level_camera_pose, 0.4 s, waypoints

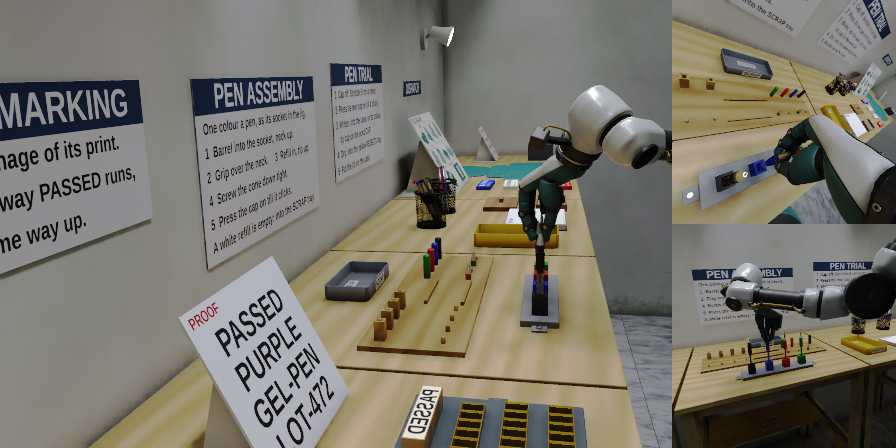R 329 264 1144, 0 100 0, -46 0 89, 1, tips 14 38 124, 23 56 125, 6 53 124, -10 42 56, -22 42 51. Base. Camera 394, -1 20 98, 100 5 0
R582566536500600500454500589001t500500500i500500500m500500500r500500500l500500500 B500500500

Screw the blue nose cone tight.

R582566536501600500405501530013t500494499i500507499m500508500r500499502l500499501
